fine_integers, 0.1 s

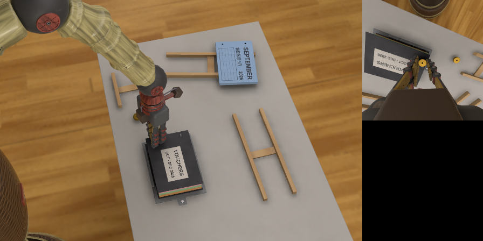R 599 117 72, -2 0 -100, -37 93 1, 23. Base. Camera 481 -736 1455, 13 54 -83, 97 -24 -1
59938,11717,7220,5963,-30698,-97,2304,0,0,0

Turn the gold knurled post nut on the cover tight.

59915,11704,7238,6177,-30681,-55,3825,-16,-10,-2
